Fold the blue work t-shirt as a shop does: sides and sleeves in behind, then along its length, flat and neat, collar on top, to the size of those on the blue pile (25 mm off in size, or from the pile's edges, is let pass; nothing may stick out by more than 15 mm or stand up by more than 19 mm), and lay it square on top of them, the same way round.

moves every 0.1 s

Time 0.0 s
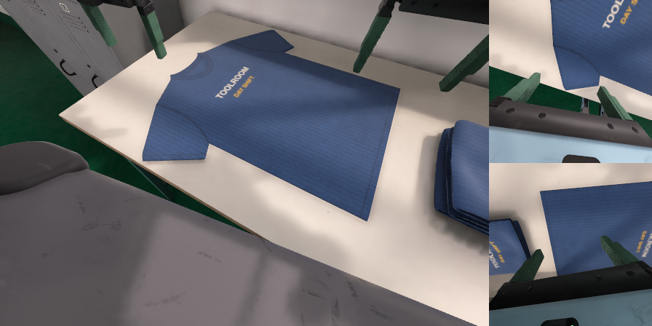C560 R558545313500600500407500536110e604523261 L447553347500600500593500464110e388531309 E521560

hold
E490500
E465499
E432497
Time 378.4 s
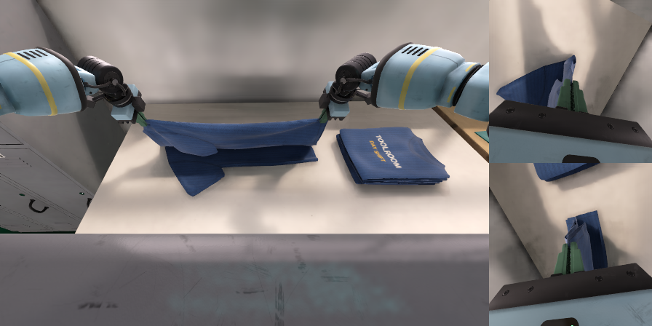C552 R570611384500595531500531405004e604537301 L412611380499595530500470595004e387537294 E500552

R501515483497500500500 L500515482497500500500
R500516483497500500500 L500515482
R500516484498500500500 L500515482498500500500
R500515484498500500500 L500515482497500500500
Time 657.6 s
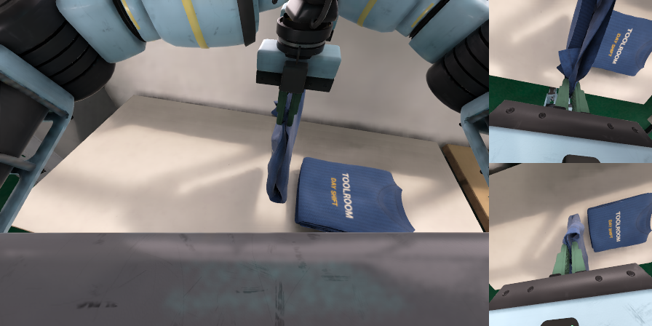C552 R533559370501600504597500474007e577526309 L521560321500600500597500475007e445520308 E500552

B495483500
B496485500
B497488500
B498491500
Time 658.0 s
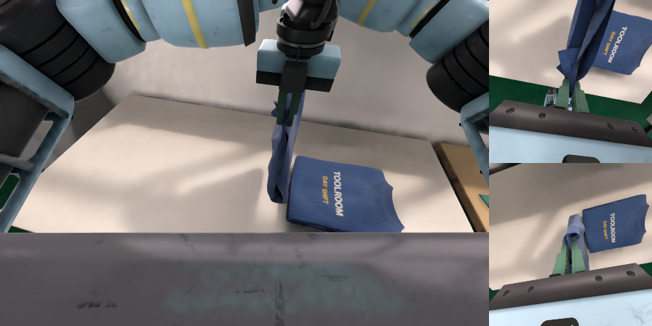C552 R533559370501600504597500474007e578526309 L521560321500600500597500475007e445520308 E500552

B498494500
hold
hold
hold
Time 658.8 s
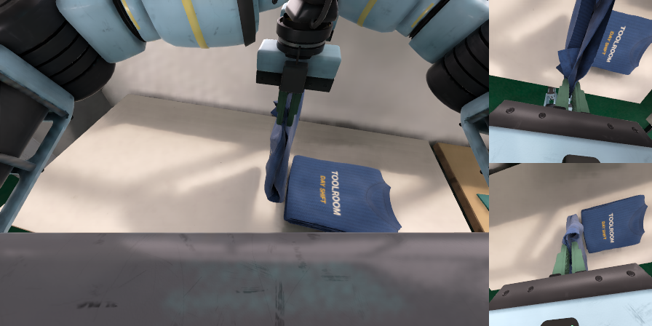C552 R533559370501600504597500474007e578526309 L521560321500600500597500475007e445520308 E500552

hold
hold
hold
hold
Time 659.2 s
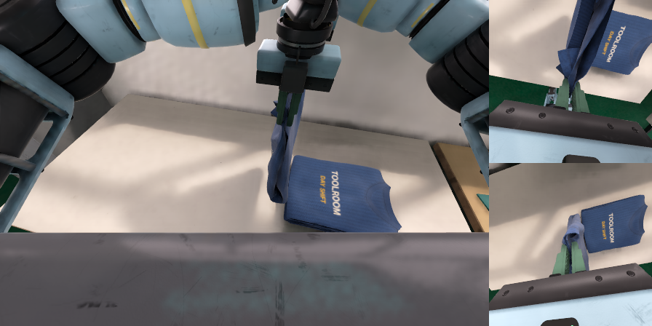C552 R533559370501600504597500474007e578526309 L521560321500600500597500475007e445520308 E500552

hold
hold
hold
hold
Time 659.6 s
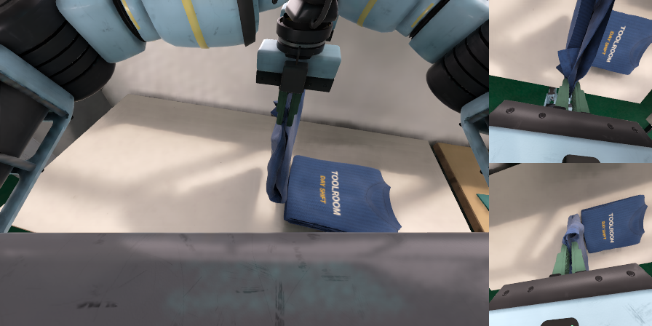C552 R533559370501600504597500474007e578526309 L521560321500600500597500475007e445520308 E500552

hold
hold
hold
R507500498 L507500498
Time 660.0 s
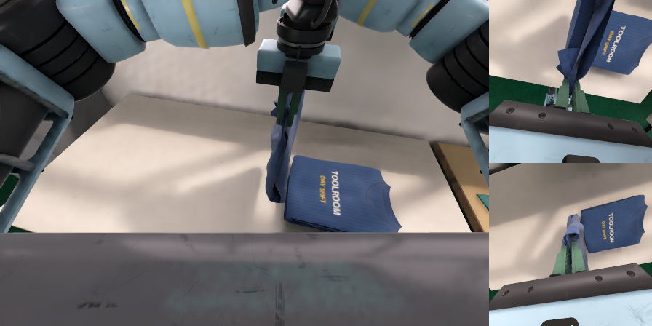C552 R533559370501600504597500474007e578526309 L521560321500600500597500475007e445520308 E500552

R513500496e514497497 L514500496
R517500494e518494495 L517499495
R517500494500499500500e517496495 L517499494
R516501494e516500496 L516500495
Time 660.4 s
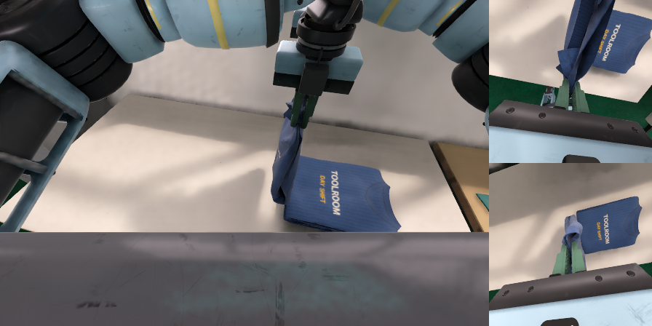C552 R540559368501600504597500475007e585525307 L528560319500600500597500475007e451520307 E500552

R515501495e516501496 L516500495
R516500495 L516499495
R516500495 L516499495
R510499497 L510499497
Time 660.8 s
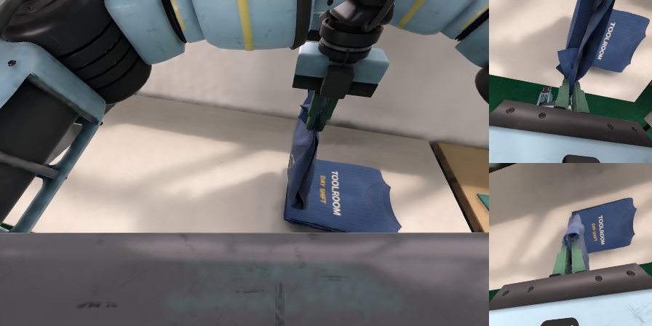C552 R547560365501600504597500475007e592525305 L535559317500600500597500475007e458519306 E500552

hold
L499500500
hold
L500500500
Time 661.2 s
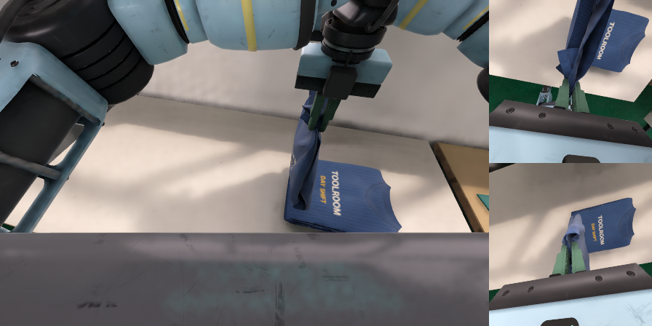C552 R547560365501600504597500475007e593525304 L535559317500600500597500475007e459519305 E500552

hold
L501500500
R501500500
hold
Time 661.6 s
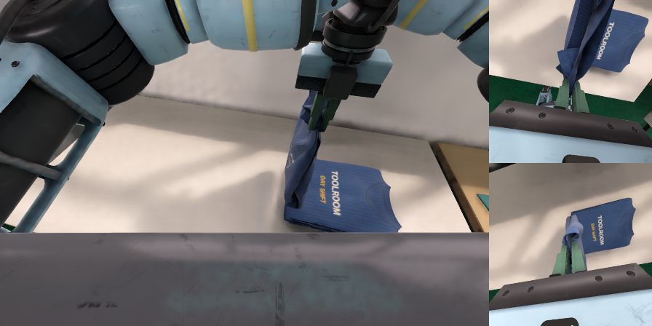C552 R548560365501600504597500475007e593525304 L535559317500600500597500475007e459519305 E500552

L500500500
hold
hold
L500500500
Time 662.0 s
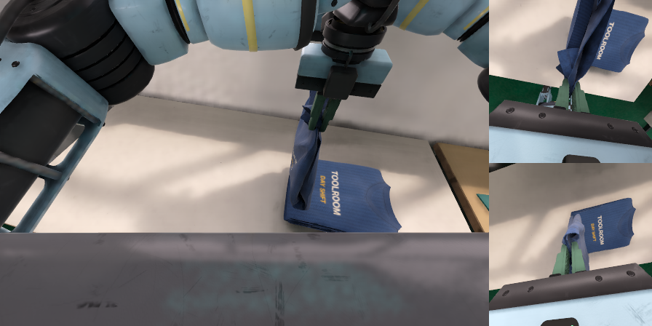C552 R548560365501600504597500475007e593525304 L535560317500600500597500475007e459519305 E500552

hold
R499500500 L499500500
R498500501 L498500500 B499498501
R497500501 L497500501 B499496501
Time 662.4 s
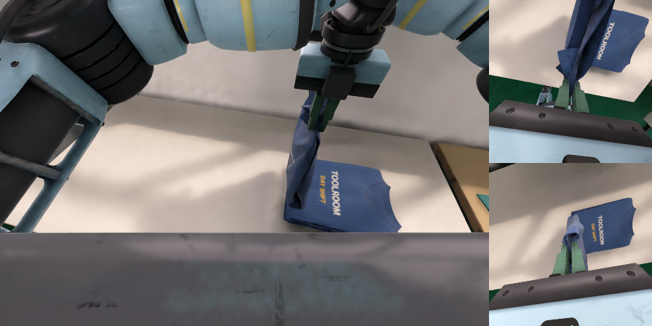C552 R547560366501600504597500475007e592525304 L535560317500600500597500475007e459519305 E500552

R498500501 L497500501 B498495502
R498500501 L497500502 B498494502
R495499502 L494500502 B497493503
R494499502500501500500 L493500502500501500500 B497491503
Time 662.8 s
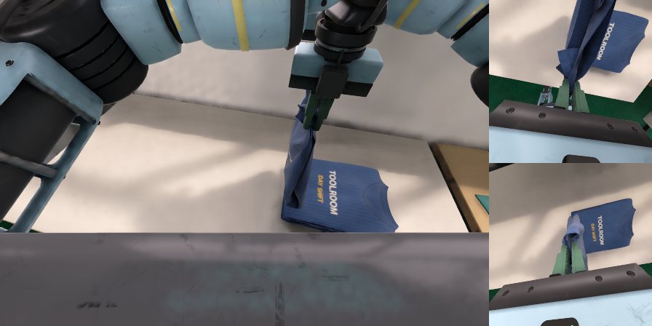C552 R545560366501600504597500475007e590525305 L532560318500600500597500475007e457520306 E500552

R494500502 L492500502 B496490504
R494500503 L493499503 B496489504
R493500503500501500500 L492499503500501501500 B496488505
R492499503 L490500504 B495487505
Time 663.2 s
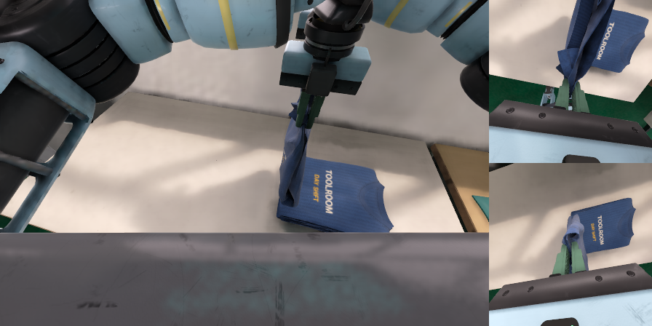C552 R543560367501600503596500473007e587525306 L529560319500600500596500473007e454520307 E500552

R492500504500501500500 L489500505500501500500 B495487505
R491500504 L489500504500501500500 B495486505
R491499504500501500500 L489499504500501500500 B495485506
R491500504500501500500 L489500505500501500500 B494485506
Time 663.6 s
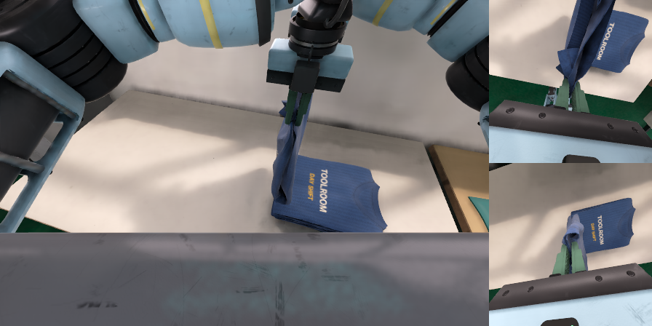C552 R539560369501600503596500472007e583525307 L525560321500600500596500472007e450520308 E500552

R491500504 L489500504 B494485506
R490499504501501500500 L488500504500501500500 B494484506
R490499505501502500500 L488499505 B494484506
R491500505 L489500505500501501500 B494485506
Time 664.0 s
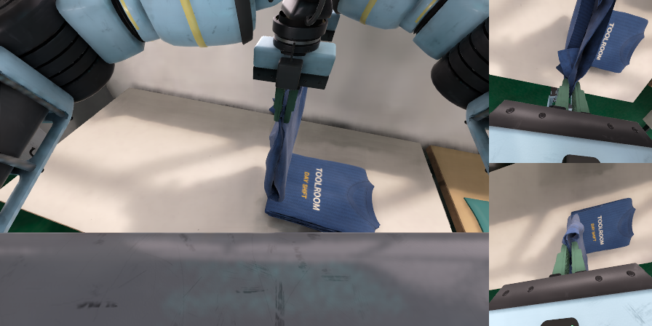C552 R534560371501600504595500470007e577524309 L519560324500600500595500470007e444521309 E500552

R491500505500501500500 L489500505500502501500 B494485506
R490499504500501500500 L489500505 B495485506
R491499504 L489500505500501500500 B495485506
R492500504500501500500 L490500504 B495486505
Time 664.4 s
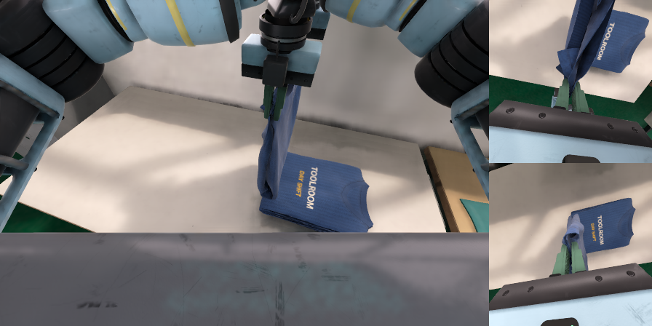C552 R530560373502600503595500468007e572524309 L514560326500600500595500468007e440521309 E500552

R493500504 L491500504500501500500 B495487505
R492499503 L491499503 B496488505
R493500503501501500500 L491500503 B496489504
R494500504 L492500504499501500500 B496490504
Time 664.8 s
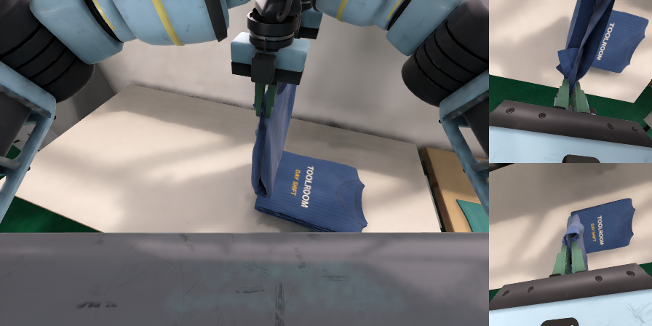C552 R527560374502600504594500467007e567523310 L511560327500600500594500467007e437522309 E500552

R495500503500501500500 L494500503 B496491503
R495499502 L495499502 B497492503
R496500502 L495500502 B498494502
R497500502 L496500502 B498495502
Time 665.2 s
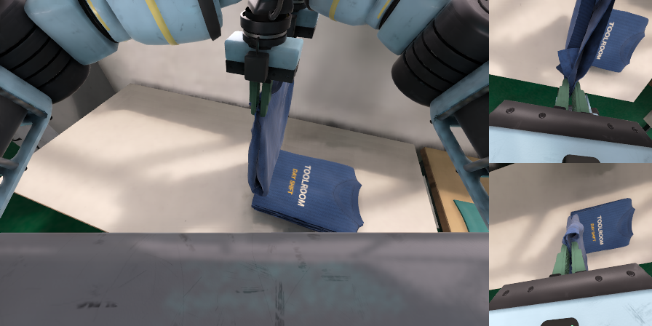C552 R526560375502600503594500466007e564523310 L508560328500600500594500466007e435522309 E500552

R497500502 L497500502
B499498501
L498499500
L499500500
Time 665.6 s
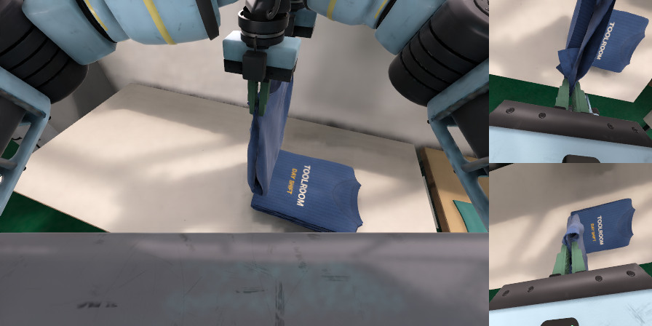C552 R525559376502600503594500466007e563523309 L508560329500600500594500466007e435522309 E500552

hold
hold
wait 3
R500501500 L500501500
R500507500 L500507500e498497499
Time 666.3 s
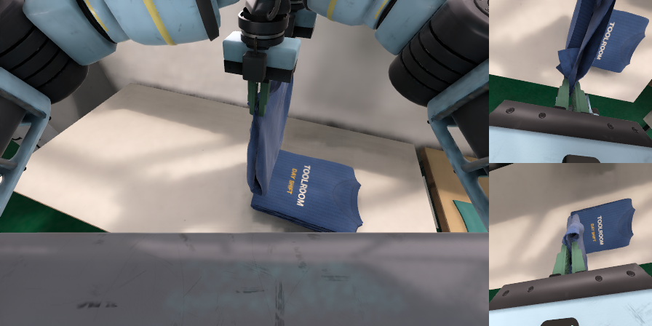C552 R525560376502600503594500466007e563523309 L508560329500600500594500466007e435522309 E500552

R500513500500501501500 L500513499500501500500e496495499
R500517499 L500516499e497500500
R502517499 L502517499
R509514497 L509514497501499501500
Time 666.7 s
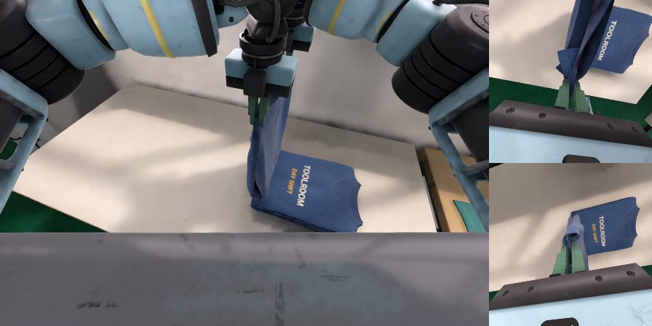C552 R526567375501600504594500465007e567527310 L509567328500600500594500465007e434522309 E500552

R516513494501500501500 L516513493501499502500
R521512492501500503500 L521511492501500502500
R521510492 L521511492500500502500
R520511492500499502500 L520511493500500503500
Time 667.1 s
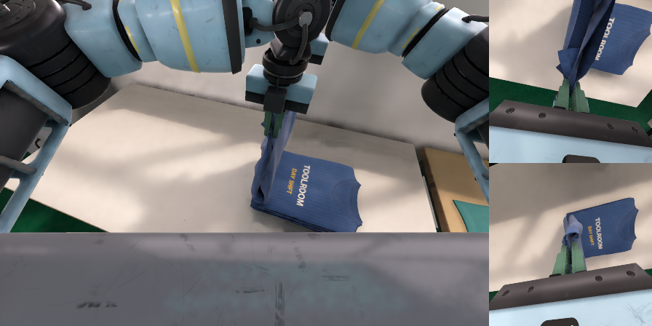C552 R534572372498600505594503465007e579531309 L517572325497600501594503466007e441524310 E500552

R519512493501499502500 L519512493501500502500
R520513493501500502500 L520513492501500502500
R521514492500500502500 L521514492
R522515492500500502500 L522515492501500501500
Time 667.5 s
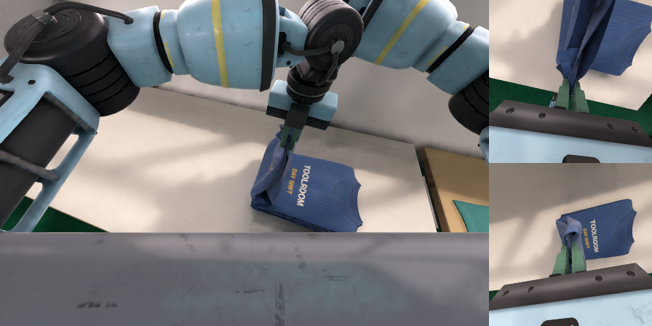C552 R542577369496600505594506466007e592535306 L525577322494600502594506465007e451526309 E500552

R522515492501500502500 L521515492501500502500
R522515492 L521515492
R520513493500500501500 L520514492500500501500
R512508496500500501500 L513509495
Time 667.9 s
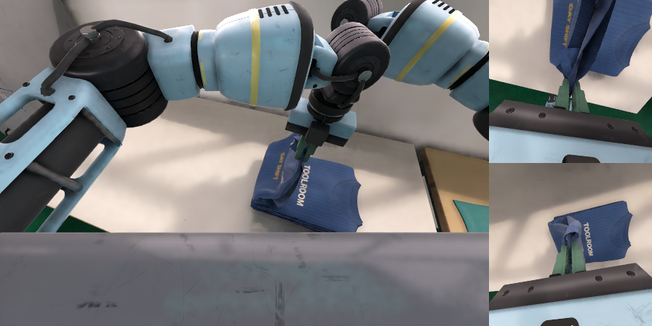C552 R552584365493600506594508466007e602539302 L535584318492600503593508465007e461529307 E500552

R504503499
hold
hold
hold
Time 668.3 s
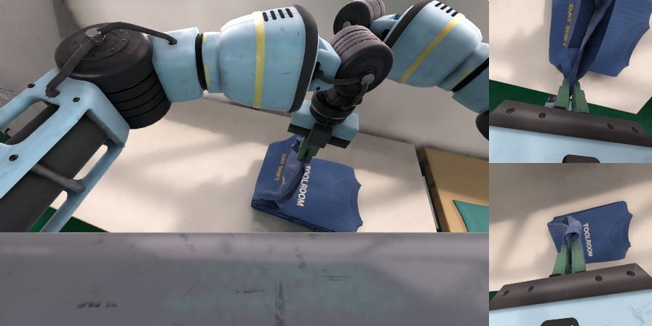C552 R552584365493600507594509466007e604539301 L535584318492600503594508466007e462530307 E500552

hold
hold
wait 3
R499500500
L499500501 B500499500
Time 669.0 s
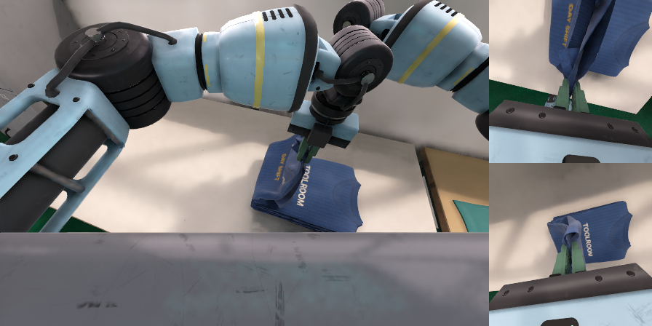C552 R552584365493600506594509466007e603539302 L535584318492600503593508465007e462530307 E500552

R498500501 L498500501 B499498500
R497500501 L497500501 B499497500
R496500501 L495500501 B498495500
R494499502 L494500502 B498494500
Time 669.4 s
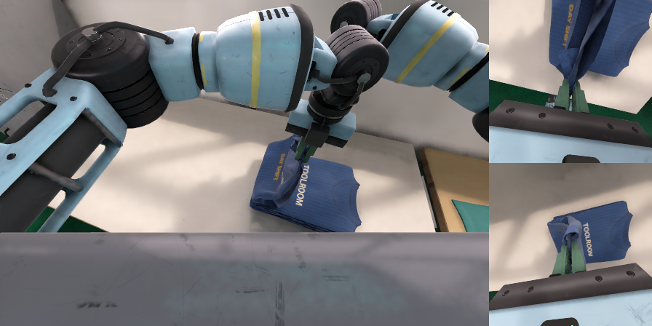C552 R551585366493600506594509466007e602539302 L534584319492600503593508465007e461530307 E500552

R493500503 L493500503 B497493500
R492500503 L492500503 B497492500
R491500503 L491500503 B497491500
R491499504 L490500503 B497490500
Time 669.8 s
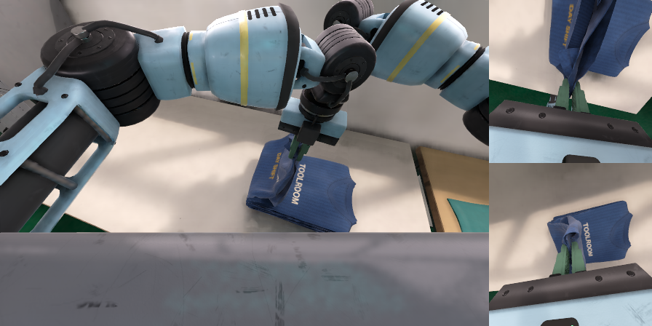C552 R548585367493600506594509466007e600539304 L531585320492600503594508466007e458530308 E500552

R489499505 L489500504 B496489500
R488500505 L488500504 B495488500
R487500504 L488499504 B495488500
R487499504 L487499505 B495487500
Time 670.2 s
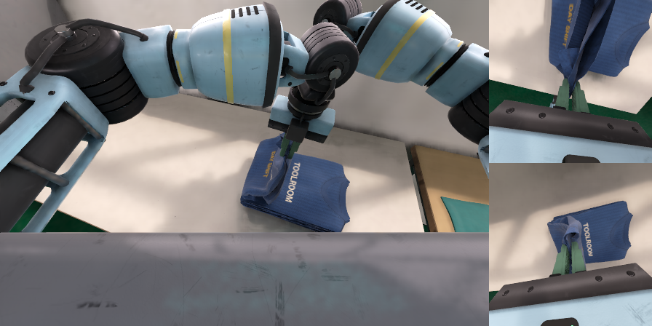C552 R542585369493600506594509466007e594539306 L525584322492600503594508466007e452530309 E500552

R486500505 L486500505 B495486500
R486500506 L485500506 B495485500
R486500506 L486500505 B494485500
R485499506 L485500505 B494485500
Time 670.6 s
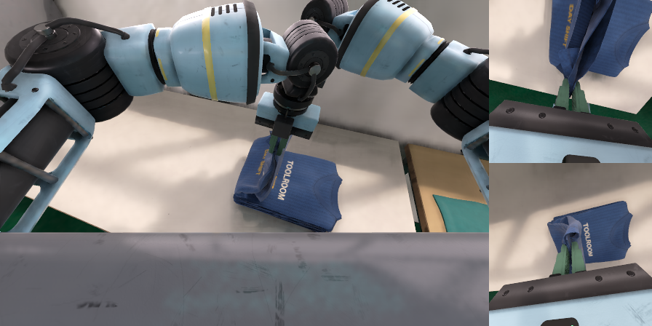C552 R536584371493600506594509466007e588539308 L519584325492600503594508466007e446530310 E500552

R484500505 L484500505 B494485500
R484500506 L484500506 B494484500
R484500507 L484500506 B494484500
R485500506 L485500505 B494484500
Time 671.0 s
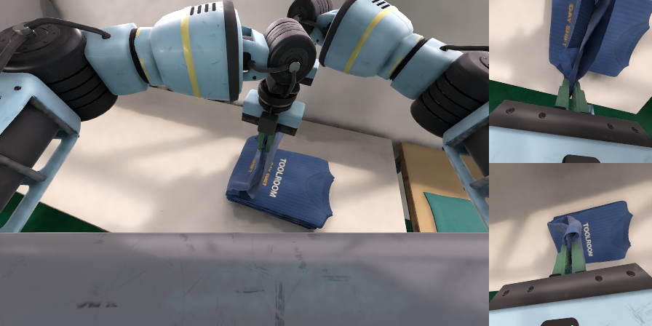C552 R530585374493600506594509466007e581538310 L513585327492600503593508465007e441530310 E500552

R485500505 L484499505 B495484500
R484500506 L484500505 B495484500
R484499507 L485500506 B494485500
R485500506 L485500506e487496499 B494485500
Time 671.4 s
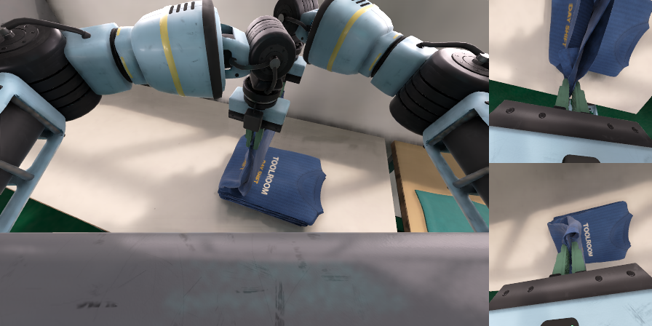C552 R523584376493600506594509466007e572538311 L506584329492600503593508465007e434530310 E500552

R486499504 L485500505 B494486500
R486500505 L486500505 B495486500
R487500506 L487500505 B495487500
R487500505 L487500505 B496487500
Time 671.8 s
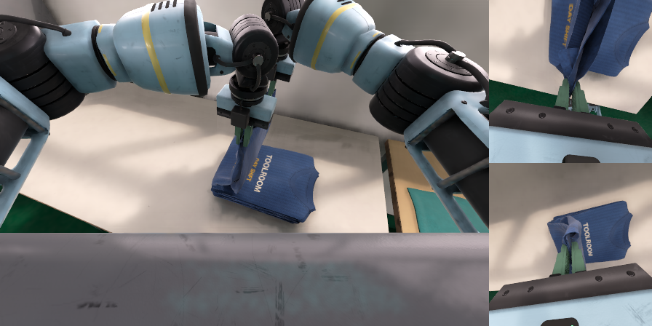C552 R517584378493600506594509466007e564537311 L500584332492600503593508465007e429529310 E500552

R488500504 L488500504 B496488500
R489499504 L489499503 B496489500
R490500504 L490500503 B496490500
R490500503 L490500503 B496491500
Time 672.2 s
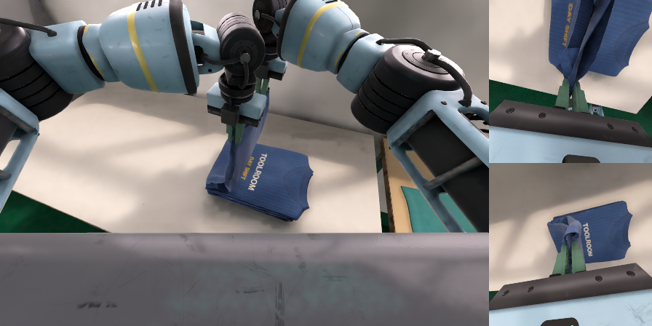C552 R511584380493600506594509466007e555537311 L494584333492600503593508465007e424529310 E500552

R492500503 L492500503 B497492500
R494499503 L493499503 B498493500
R495499503 L494500502 B498495500
R495500503 L495500502 B498496500
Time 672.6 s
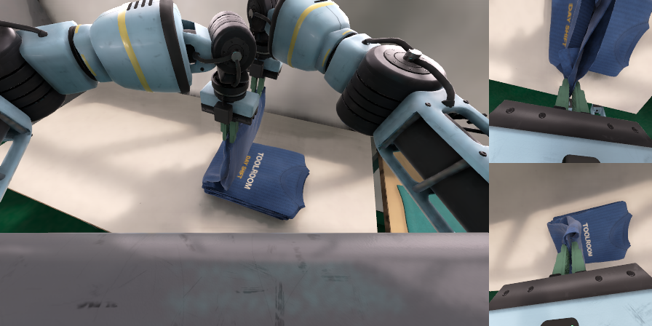C552 R509584381493600506594509466007e549536310 L491584335492600503593508465007e421530309 E500552

R496500501 B499497500
R497499500 L498499500 B499498500
R500500501
hold
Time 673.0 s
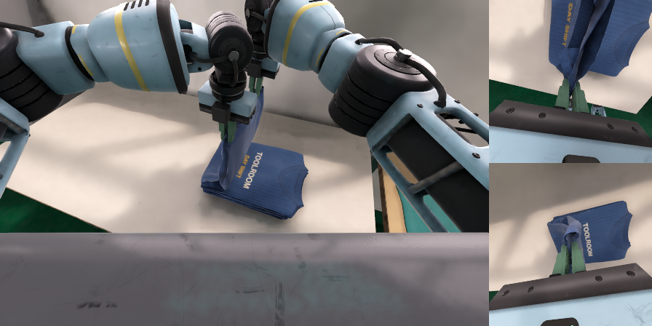C552 R508584382493600506594509466007e546536310 L490584335492600503593508465007e421530309 E500552

hold
hold
hold
hold
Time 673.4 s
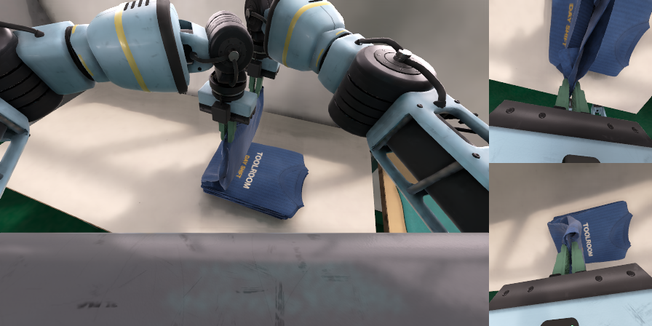C552 R508584382493600506594509466007e546536310 L490584335492600503593508465007e421530309 E500552

R508506498501500502500 L507506497501500502500
R515512495502500504500 L514513495502500504500
R521516494502500505500 L519516494502500505500
R519515494502500506500 L520515494502500506500
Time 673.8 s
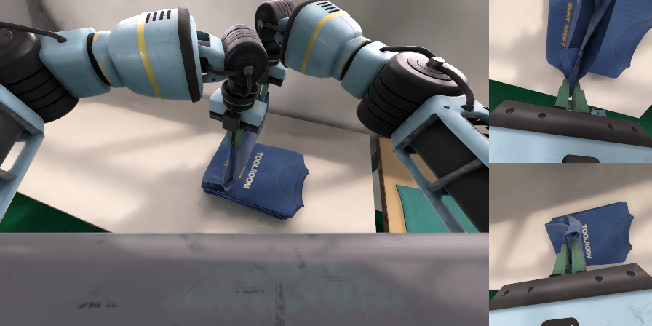C552 R513589380489599509593513466007e562540312 L495589333488599505593513466007e427531310 E500552

R517515493501500506500 L518515493502500506500
R517515492501499505500 L517515493502500505500
R517515493502500505500 L516515494502500504500
R516515495502500505500 L516514495502500504500
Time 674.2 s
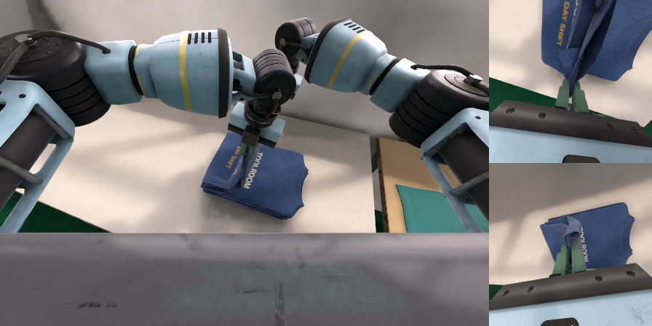C552 R520595377481598511592521467007e578546310 L503595330480598508592521466007e438533311 E500552

R515514495501500505500 L515514495502500505500
R514514495501500504500 L514514494501500505500
R514514495502500504500 L514514494501500504500
R515514495502500505500 L514515495502500504500
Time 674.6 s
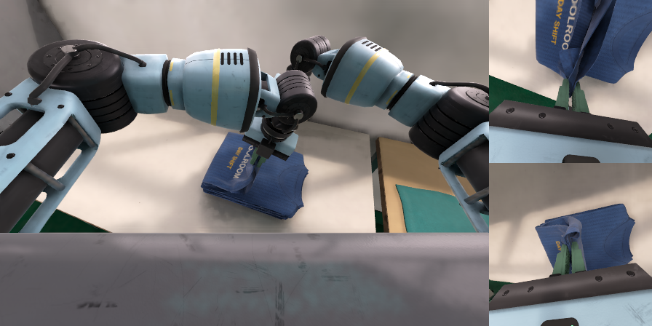C552 R526601375476596513591527467007e589550307 L509601328474596509590528466007e448536311 E500552

R515514495501500505500 L514514495502500504500
R513514496501499504500 L513514495502500504500
R512514496502499503500 L513514496501500504500
R512514496502500504500 L512514496501500504500
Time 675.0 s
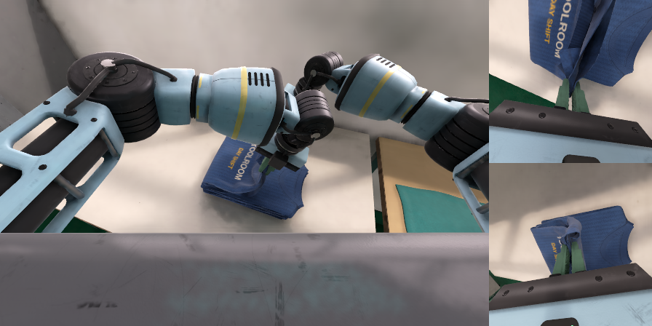C552 R532607373469594516589534469007e597555304 L515608326468594512588534467007e458539309 E500552

R513514495501500504500 L512514495502500503500
R513513496501500504500 L512514495502500503500
R508509497 L508509497
L503503499500500501500
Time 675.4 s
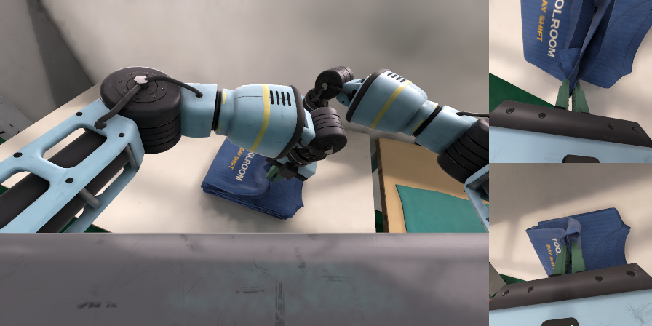C552 R537613371465592517587539469007e602559300 L520613324464592514586539468007e465543307 E500552

hold
hold
hold
hold
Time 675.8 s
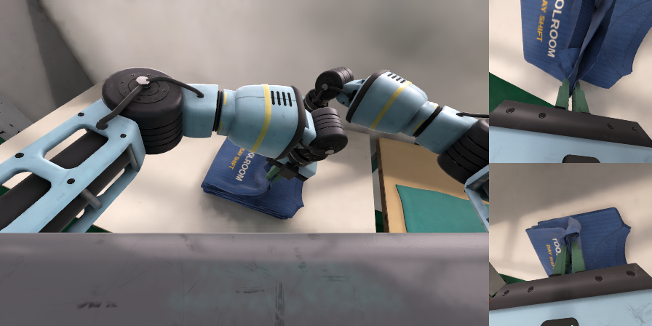C552 R537613371465592517587539469007e603559300 L520613324464592514586539468007e465543307 E500552

R500500501
R497500501 L497500501 B499498500
R494499502 L494500502 B498495500
R494499503 L494499503 B497492500
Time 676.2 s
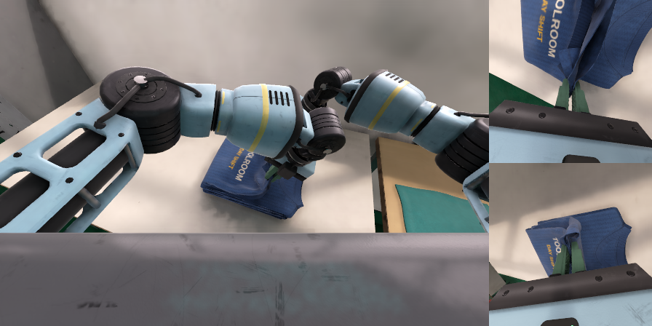C552 R536613372465592517587539469007e602559301 L519613325464592514586539468007e464543307 E500552

R494500503 L494499503 B497491500
R494500502 L494500503 B497492500
R494500502 L494500502 B498494500
L495500501
